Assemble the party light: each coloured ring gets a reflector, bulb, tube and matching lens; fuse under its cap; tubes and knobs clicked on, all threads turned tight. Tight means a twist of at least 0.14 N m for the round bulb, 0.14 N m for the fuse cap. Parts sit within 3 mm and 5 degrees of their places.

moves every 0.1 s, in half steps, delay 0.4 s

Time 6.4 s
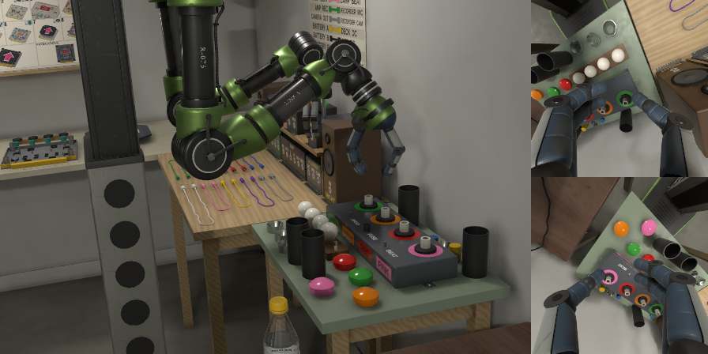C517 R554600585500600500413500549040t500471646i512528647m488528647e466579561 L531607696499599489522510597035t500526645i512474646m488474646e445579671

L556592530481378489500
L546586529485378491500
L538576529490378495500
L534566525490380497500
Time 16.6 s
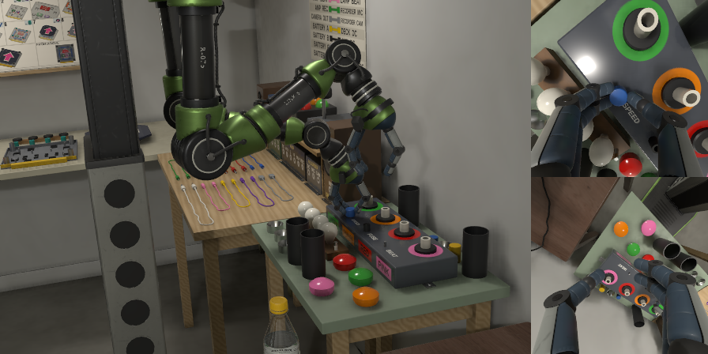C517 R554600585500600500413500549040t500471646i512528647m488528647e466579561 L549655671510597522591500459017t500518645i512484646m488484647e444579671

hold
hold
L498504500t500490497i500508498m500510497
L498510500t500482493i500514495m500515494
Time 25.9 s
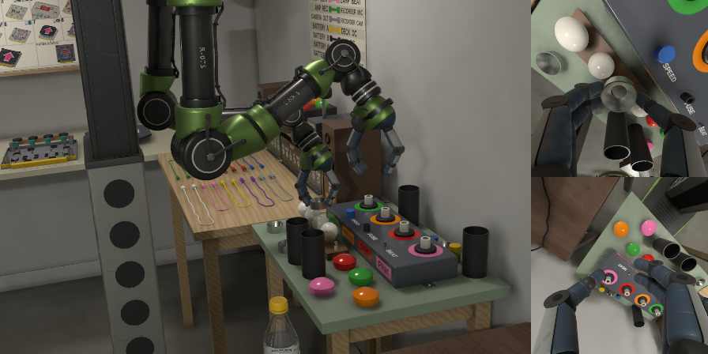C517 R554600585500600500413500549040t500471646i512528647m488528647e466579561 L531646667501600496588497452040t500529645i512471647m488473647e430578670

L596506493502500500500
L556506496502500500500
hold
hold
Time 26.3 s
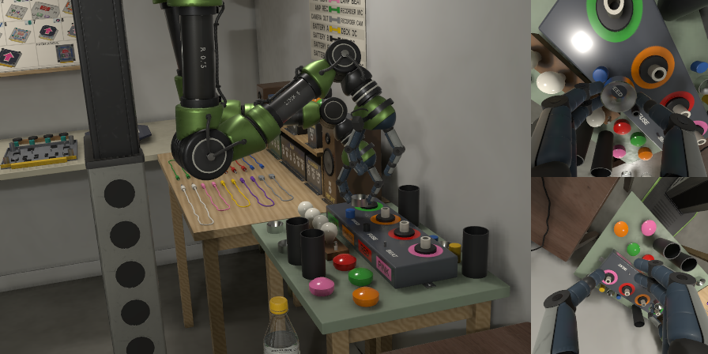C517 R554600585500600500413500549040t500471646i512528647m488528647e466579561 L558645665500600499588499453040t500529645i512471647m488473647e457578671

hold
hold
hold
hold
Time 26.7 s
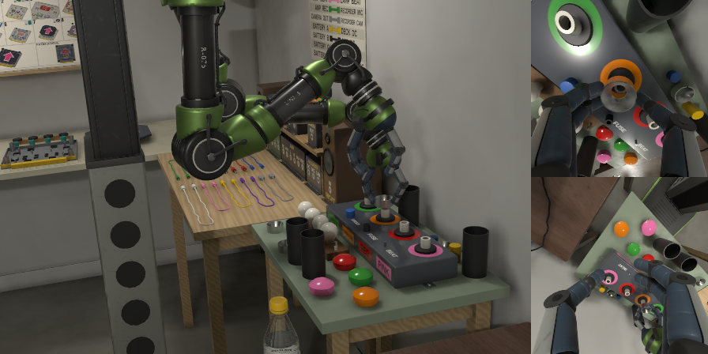C517 R554600585500600500413500549040t500471646i512528647m488528647e465579561 L571646664499600500588500453040t500529645i512471647m488473647e470576671

hold
L498500500
hold
L498500500
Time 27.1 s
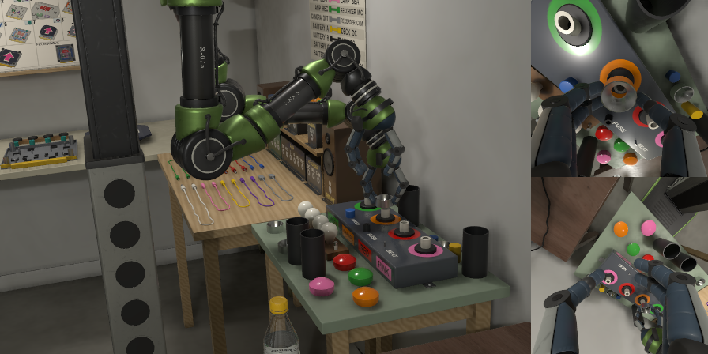C517 R554600585500600500413500549040t500471646i512528647m488528647e466579561 L571646664500600500588500453040t500529645i512471647m488473647e470576671

hold
hold
hold
hold
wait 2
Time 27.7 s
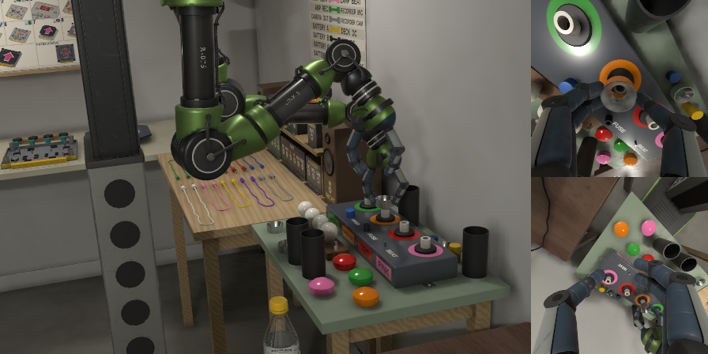C517 R554600585500600500413500549040t500471646i512528647m488528647e466579561 L571646664500600500588500453040t500529645i512471647m488473647e470576671

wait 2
L500502500
L502506500
L502510500
L502512500
L500512500
L498512500
L498512500
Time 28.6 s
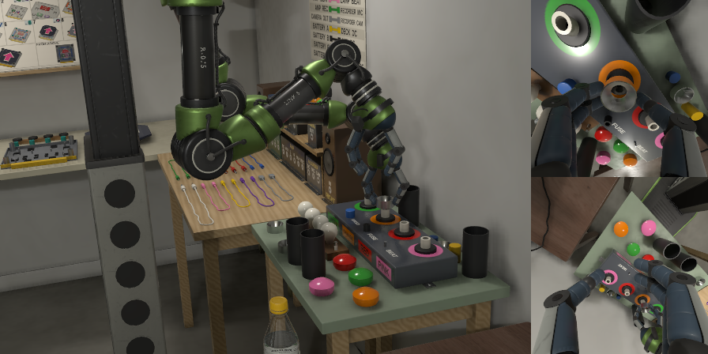C517 R554600585500600500413500549040t500471646i512528647m488528647e466579561 L572647664500600500588500453040t500529645i512471647m488473647e471575671

L498512500
L498512500
L498512500
L498512500
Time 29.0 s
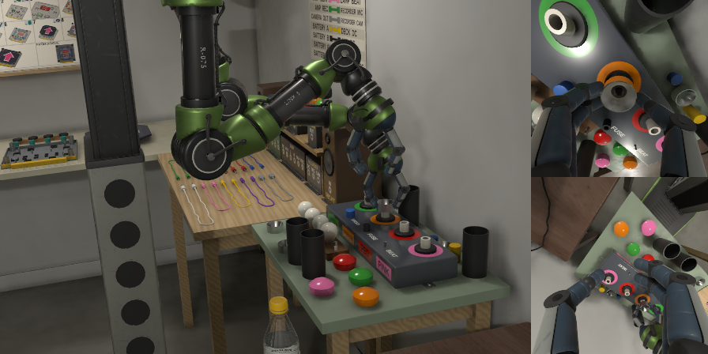C517 R554600585500600500413500549040t500471646i512528647m488528647e466579561 L572649664500600500588500453040t500529645i512471647m488473647e472575671

L498512500
L498512500
L498512500
L498508500
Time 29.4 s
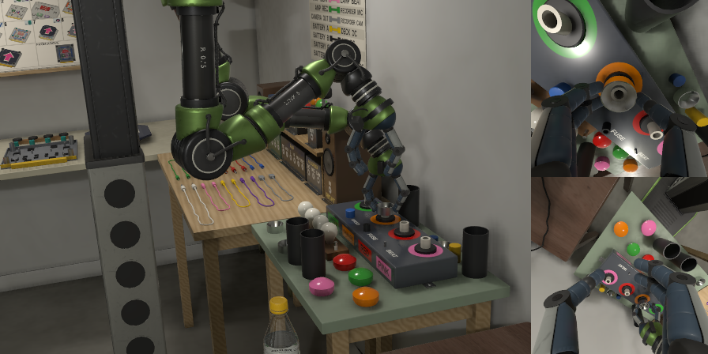C517 R554600585500600500413500549040t500471646i512528647m488528647e466579561 L572652664500600500588500453040t500529645i512471647m488473647e472575671

hold
hold
hold
Rt500492500i500508500m500508500 Lt500496499i500504499m500504499
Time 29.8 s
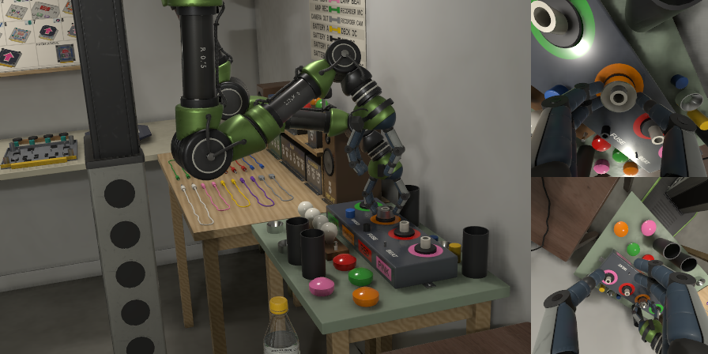C517 R554600585500600500413500549040t500471646i512528647m488528647e466579561 L572654664500600500588500453040t500529645i512471647m488473647e473575671

Rt500491500i500509500m500509500 Lt500499500i500500501m500500501
Lt500502500i500498500m500498500
Lt500503500i500497500m500497500
Lt500504500i500496500m500496500
Lt500506500i500494500m500492500
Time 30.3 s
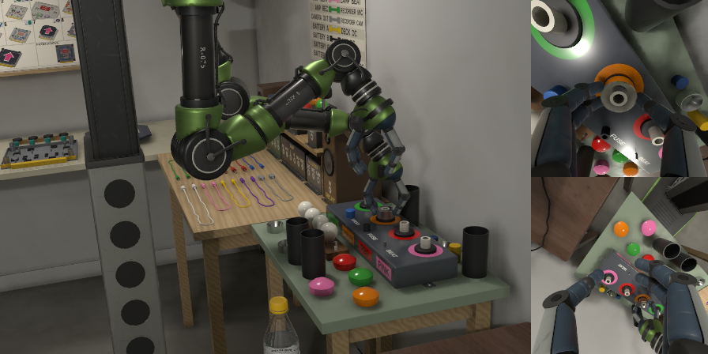C517 R554600584500600500413500549047t500467646i512531647m488531647e466579561 L572654664500600500588500453040t500529645i512471646m488473647e473575671

hold
hold
Lt500502501
hold
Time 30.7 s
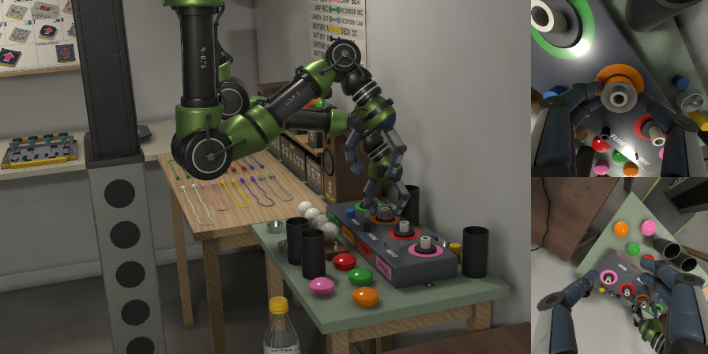C517 R554600585500600500413500549057t500462646i512536647m488536647e466579561 L572654664500600500588500453047t500533645i512467647m488469647e473575671

R498500500 L498486500
R500500502 L498462500
R491506515 L482444505500506500500
R473516538500498500500 L457436513498514500500
R451532568500494500500 L426446524498522502500
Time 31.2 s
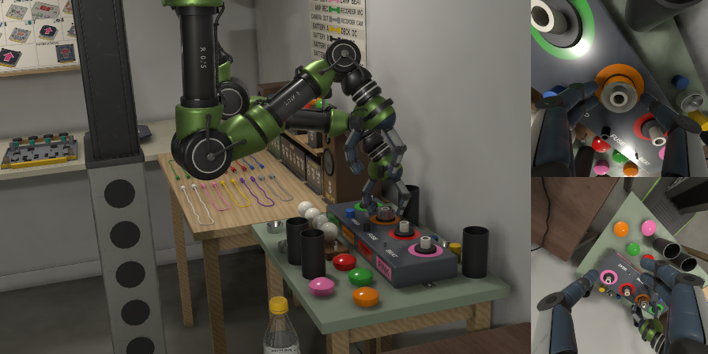C517 R554600585500600500413500549057t500462646i512537647m488537647e466579561 L572654664500600500588500453057t500538646i512463647m488463647e473575671

R433546593500492500500 L398462532496530502500
R422560608500492500500 L383480537496534504500
R420570612500492500500 L377494538496536504500
R423578614500492500500 L379504537496536506500
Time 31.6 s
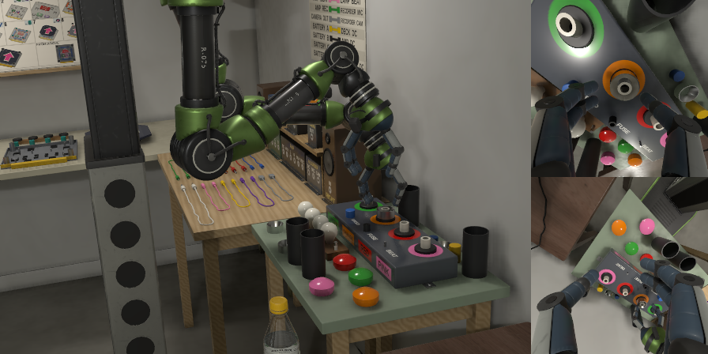C517 R552602588500600500412500548057t500462646i512537647m488537647e465579560 L568646665500600499586500449057t500538646i512463647m488463647e469576671

R425582614500492500500 L382512535496534506500
R427582614502492502500 L386516535496534506500
R429580618502492502500 L388518533496534506500
R429578618502492504500 L390520533498536504500
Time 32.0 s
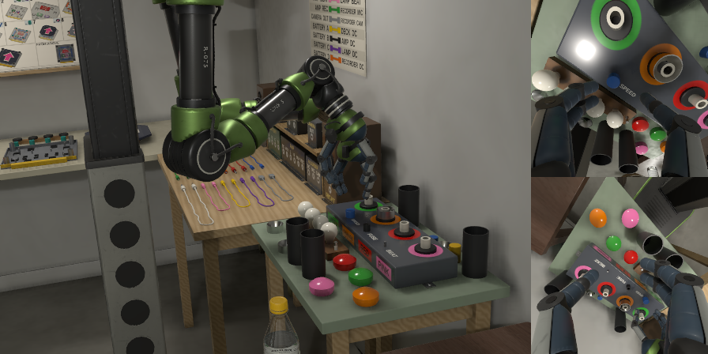C517 R540612606501600499410501544057t500462646i512537647m488537647e464578556 L549642671498600498574500433057t500538646i512463647m488463647e454579672

R429580618500492504500 L392522530498536504500
R426586612500494504500 L392530530498538506500
R426596602502494502500 L396540530498538506500
R426606586502494502500 L400552530498538506500
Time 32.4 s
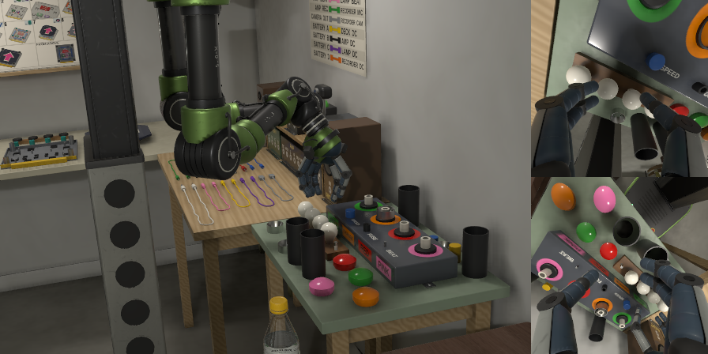C517 R528626625501600499408501540057t500462646i512537647m488537647e469579557 L530645677495600497560500420057t500538646i512463647m488463647e441579670

R429616566504492500500 L404564529498536506500
R435614545 L416564525496532504500
R448598528504494500500 L433558519498526504500
R463570515 L455540512498516502500
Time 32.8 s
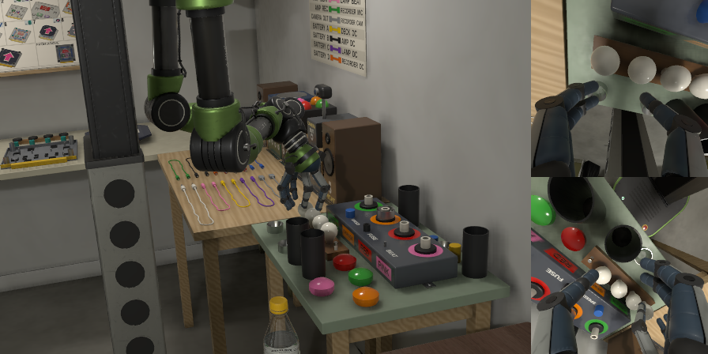C517 R516641644500600498407500536057t500462646i512537647m488537647e475579567 L512651683492600497541501409057t500538646i512463647m488463647e433579666

L476522506500508502500
hold
R498504498
hold
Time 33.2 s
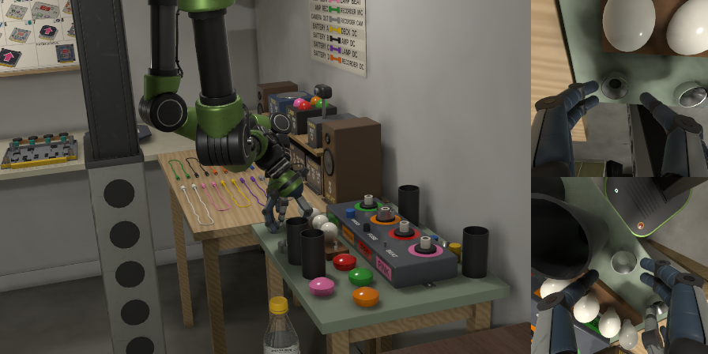C517 R506659652500600499405501533057t500462646i512537647m488537647e476579576 L499661687489599497524500403057t500538646i512463647m488463647e431578663

hold
hold
hold
R498498498
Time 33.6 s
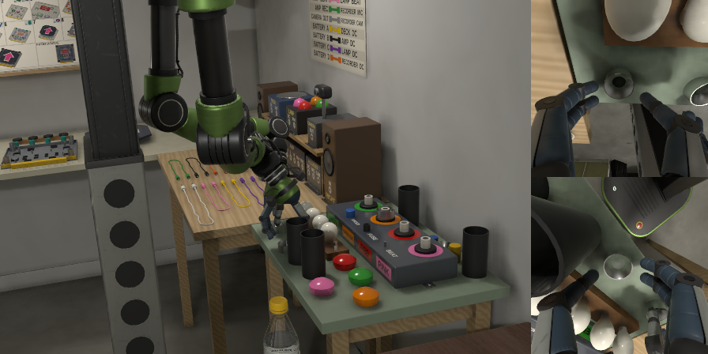C517 R504662652500600500405500532057t500462646i512537647m488537647e476579577 L497663687488599497522500402057t500538646i512463647m488463647e431578663

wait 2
R502514500 L500514500
R506528500 L500528500
R508538499 L500538500
R504536500 L500536500
R502524500 L500524500
hold
